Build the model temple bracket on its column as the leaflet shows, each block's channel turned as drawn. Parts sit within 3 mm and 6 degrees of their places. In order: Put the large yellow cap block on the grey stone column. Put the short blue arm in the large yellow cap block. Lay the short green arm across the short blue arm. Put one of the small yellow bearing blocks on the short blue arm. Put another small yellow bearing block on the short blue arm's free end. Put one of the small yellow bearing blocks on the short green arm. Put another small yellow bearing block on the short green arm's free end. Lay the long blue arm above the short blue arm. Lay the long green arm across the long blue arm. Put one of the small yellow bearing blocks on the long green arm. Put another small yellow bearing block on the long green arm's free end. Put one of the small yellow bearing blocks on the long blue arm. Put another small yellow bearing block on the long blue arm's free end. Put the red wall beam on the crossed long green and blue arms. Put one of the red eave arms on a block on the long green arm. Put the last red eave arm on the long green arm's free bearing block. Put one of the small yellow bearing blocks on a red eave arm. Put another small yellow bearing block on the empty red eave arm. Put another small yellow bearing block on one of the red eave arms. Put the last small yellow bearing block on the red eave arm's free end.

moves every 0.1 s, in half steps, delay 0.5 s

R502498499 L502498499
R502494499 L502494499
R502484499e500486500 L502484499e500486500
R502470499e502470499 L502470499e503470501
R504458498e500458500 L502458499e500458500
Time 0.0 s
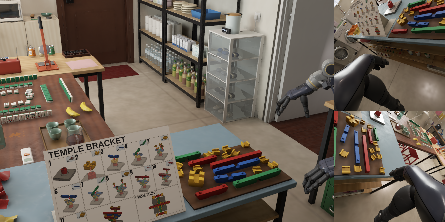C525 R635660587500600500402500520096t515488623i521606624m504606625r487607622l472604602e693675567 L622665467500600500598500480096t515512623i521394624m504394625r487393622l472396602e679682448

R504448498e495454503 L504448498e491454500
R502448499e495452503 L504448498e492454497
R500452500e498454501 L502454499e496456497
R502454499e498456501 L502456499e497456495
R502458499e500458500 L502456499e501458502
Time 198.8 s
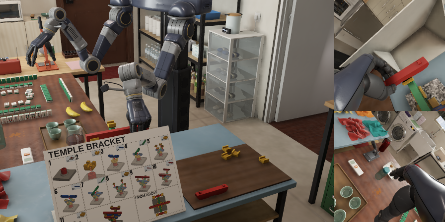C525 R352629662500600500432500427096t515488623i521606624m504606625r487607622l472604602e400644702 L471660534494599510461488591013t515467624i524439625m506439625r490458556l478459551e488643618

L497502508484500494500
L500502509486498494500
L502502508491498495500
L502502504t503485495i498508497r500499500
L501502502500498500500
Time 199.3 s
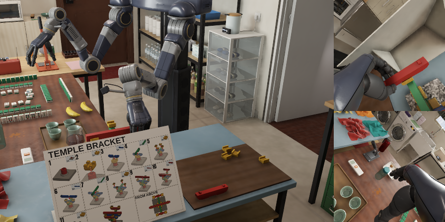C525 R352629662500600500432500427096t515488623i521606624m504606625r487607622l472604602e400644702 L471661533495600507461491592013t515467624i524439625m506439625r490458556l478459551e489645620

hold
hold
L501498502
hold
Lt501488497i499506499m500505498
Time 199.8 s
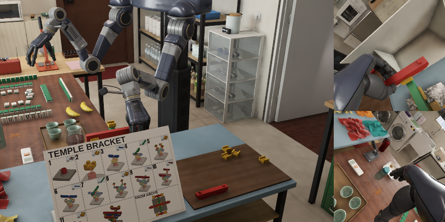C525 R352629662500600500432500427096t515488623i521606624m504606625r487607622l472604602e400644702 L471662534499600498460501591013t515467624i524439625m506439625r490457556l478459551e490648623

Lt500496499i500502499m500502499
Lt500501500i500499500m500499500
Lt500502500i500498500m500498500
Lt500503500i500497500m500497500
Lt500504500i500496500m500496500
Lt500504500m500495500r500502503l500501504
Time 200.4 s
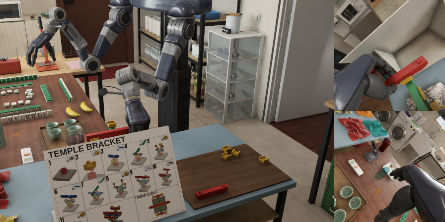C525 R352629662500600500432500427096t515488623i521606624m504606625r487607622l472604602e400644702 L471663534499600499459501591014t515468624i523438625m506439625r490457556l478459551e490647623

Lr500501503l500501503
Li500499500r500502506l501502506
Li500499500r500500504l501500503
Lr500500504l500500503
Lr500500502l500500502
L501494502r500500502
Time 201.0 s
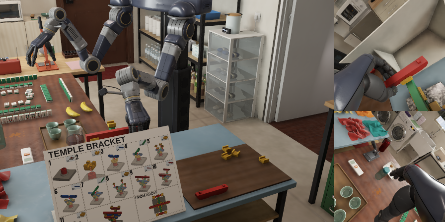C525 R352629662500600500432500427096t515488623i521606624m504606625r487607622l472604602e400644702 L471663534499600499459501591026t515473624i523433625m506433625r490458559l478460553e490647623

L502478504
L507460505r500500501l501500501
L529458519r500501501
L554466534
L576480543r500501501
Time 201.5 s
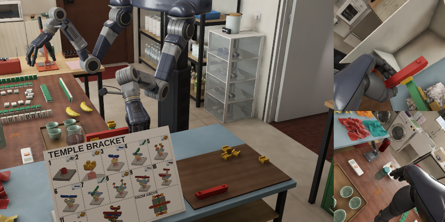C525 R352629662500600500432500427096t515488623i521606624m504606625r487607622l472604602e400644702 L471663534499600499459501591027t515474624i523432625m506432625r490459564l478460558e490647623

L592492544
L601502540502498499500
L602508533
L605514520
L607516506
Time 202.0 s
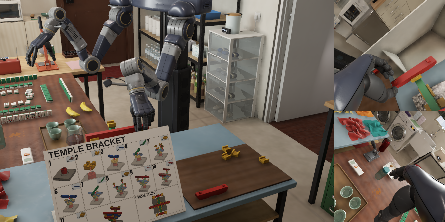C525 R352629662500600500432501427096t515488623i521606624m504606625r487607622l472604602e400644702 L479654539498600498459501591027t515474624i523432625m506432625r490460565l479461559e493649625

L607518491
L603520474
L595522458
L587522447499498498500
L579530437
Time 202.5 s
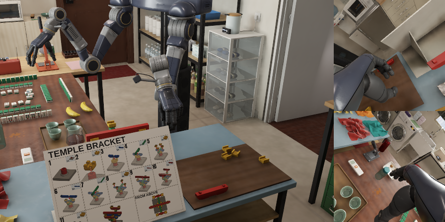C525 R352629662500600500432501427096t515488623i521606624m504606625r487607622l472604602e400644702 L507656548499600499458500591027t515474624i523432625m506432625r490460566l479461559e503655631

L571538430
L560546426499500498500
L551556426
L540566436
L530572448
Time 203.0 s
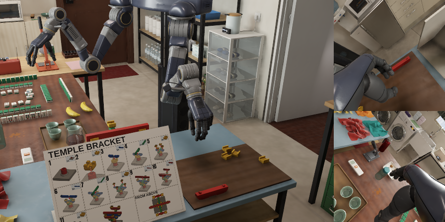C525 R352629662500600500432500427096t515488623i521606624m504606625r487607622l472604602e400644702 L533662537499600500458500591027t515474624i523432625m506432625r490460566l479461559e508653623

L518570464
L509564478
L502552490
L499538498
L498520501
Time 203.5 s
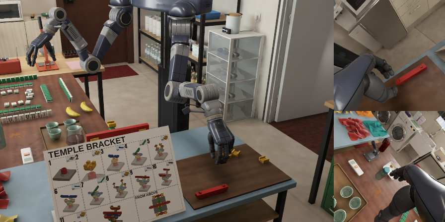C525 R352629662500600500432500427096t515488623i521606624m504606625r487607622l472604602e400644702 L548678518499600500458499591027t515474624i523432625m506432625r490460566l479461559e514646613

hold
hold
L499498503
hold
hold
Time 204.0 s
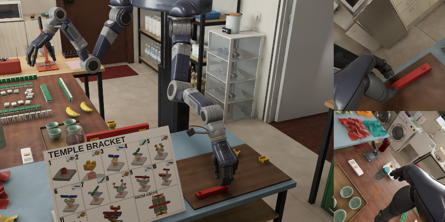C525 R352629662500600500432500427096t515488623i521606624m504606625r487607622l472604602e400644702 L550693513500600500458500591027t515474624i523432625m506432625r490460566l479461559e516646612

L499498503
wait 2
L499506503502500499500
L497516504
L499522503500498500500
L500524504
L500520504
L502516504
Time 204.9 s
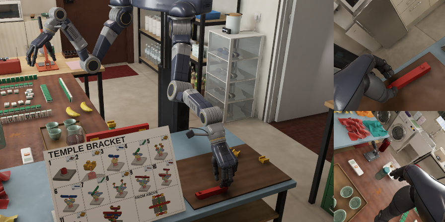C525 R352629662500600500432500427096t515488623i521606624m504606625r487607622l472604602e400644702 L550693513500600500458500591027t515474624i523432625m506432625r490460566l479461559e516646612

L501510502
L501504502
hold
L500500504
Lt500496500i500504500m500504500
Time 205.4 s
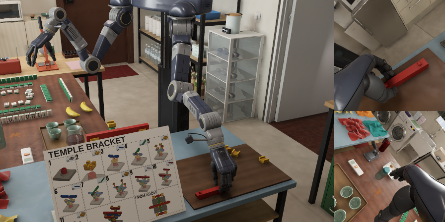C525 R352629662500600500432500427096t515488623i521606624m504606625r487607622l472604602e400644702 L550699514500600500457500590027t515474624i523432625m506432625r490460566l479461559e516646612

Lt500495500i500505500m500505500
Lt500495500i500505500m500505500
L501498502t500496500i500505500m500505500
Lt500496500i500505500m500505500
Lt500501500i500501500m500503500
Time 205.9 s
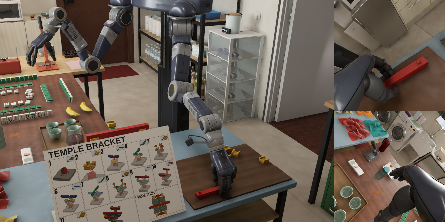C525 R352629662500600500432500427096t515488623i521606624m504606625r487607622l472604602e400644702 L550701514500600500457500590026t515474624i523433625m506432625r490460566l479461559e516646612

Lt500494498i500503499m500502499
Lt501487496i499505498m500504498r500500497l500500498
Lt501482494i499507497m499506496
Lr500500497l501500497
Li499508498m499507497r500500497
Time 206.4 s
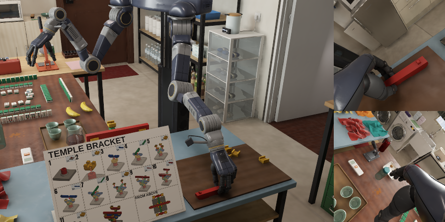C525 R352629662500600500432500427096t515488623i521606624m504606625r487607622l472604602e400644702 L550701514500600500457500590016t515469625i524439626m506439626r490460566l479461559e516646612

Lt502485495m500508497l501499498
Lr500500497l500500498
L499494503
L499476503i498509497r500499497l500500498
L499456503
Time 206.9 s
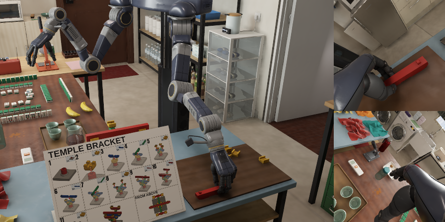C525 R352629662500600500432501427096t515488623i521606624m504606625r487607622l472604602e400644702 L550701514500600500457500590013t515467624i524439625m506439625r490460562l479460556e516646612

L500436504r500499498l500499498
L497422508
L494410516r500499498
L493402526l500499499
L488402539
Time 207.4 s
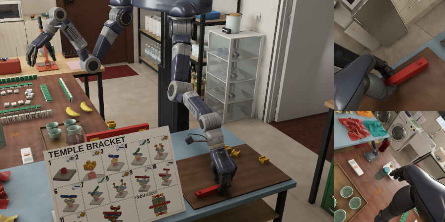C525 R352629662500600500432501427096t515488623i521606624m504606625r487607622l472604602e400644702 L550696514500600500457500590013t515467624i524439626m506439625r490459558l479460553e516646612

L482408551r499498499
L477418562
L469430573500502500500
L461444584
L454458589
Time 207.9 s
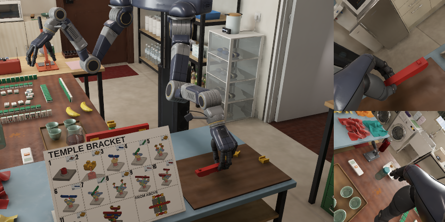C525 R352629662500600500432501427096t515488623i521606624m504606625r487607622l472604602e400644702 L548672519500600500457500590013t515467624i523439626m506439625r490458556l478458551e513646613

L448474590
L441486589
L435492585
L430494581
L423496575
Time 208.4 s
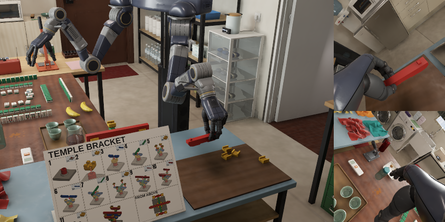C525 R352629662500600500432501427096t515488623i521606624m504606625r487607622l472604602e400644702 L538655539501600499457502590013t515467624i523439626m506439625r490457556l478458551e509652621

L418496569
L412496562500502500500
L409496555
L405496546
L401498539
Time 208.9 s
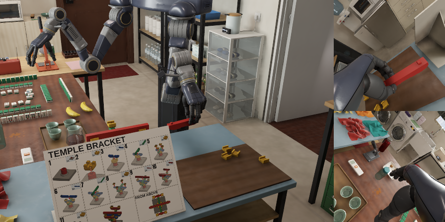C525 R352629662500600500432501427096t515488623i521606624m504606625r487607622l472604602e400644702 L520652561501600499458501591013t515467624i523439626m506439625r490457556l478458551e506658638

L398498532
L397496526
L397498517
L397502512500502500500
L402506508
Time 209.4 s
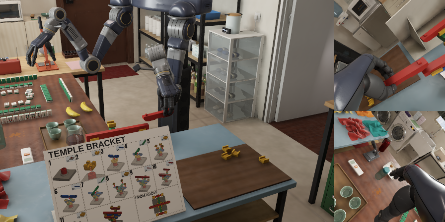C525 R352629662500600500432500427096t515488623i521606624m504606625r487607622l472604602e400644702 L494652574501600498458502591013t515467624i523439626m506439625r490457556l478458551e505660645

L411510503
L426516498
L441520497
L464524500
L487526500
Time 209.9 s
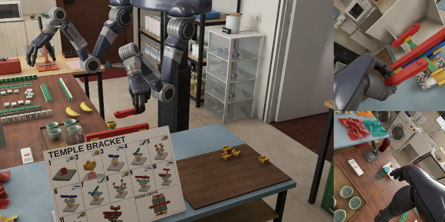C525 R352629662500600500432500427096t515488623i521606624m504606625r487607622l472604602e400644702 L465652578502600498459502591013t515467624i523439626m506439625r490457556l478458551e494656641

L498518501
hold
hold
hold
hold
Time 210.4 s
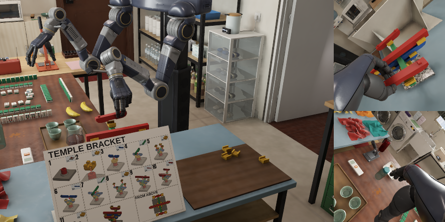C525 R352629662500600500432501427096t515488623i521606624m504606625r487607622l472604602e400644702 L451658578502600499459502591013t515467624i523439626m506439625r490457556l478458551e490655641

hold
L504498500
hold
L504500500
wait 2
L504498498510500511500
L505500497516500519500
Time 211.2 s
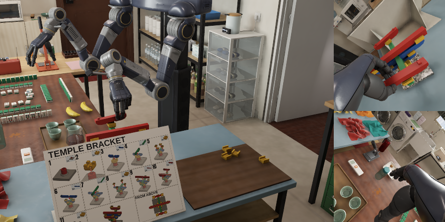C525 R352629662500600500432501427096t515488623i521606624m504606625r487607622l472604602e400644702 L451659578501600499459502591013t515467624i523439626m506439625r490457556l478458551e490655641

L505504497511500514500
L504506498
L503506501
L503506501
L503504501
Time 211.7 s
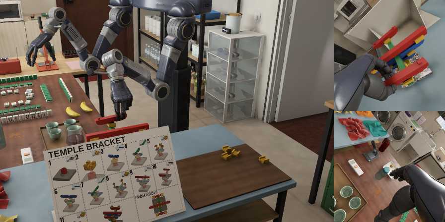C525 R352629662500600500432500427096t515488623i521606624m504606625r487607622l472604602e400644702 L452659577493600506459492591013t515467624i523439626m506439625r490457556l478458551e490655640

L502502499496500497500
L501502502488500494500
L499504507484500494500
L499504507487500495500
L501502506492500497500
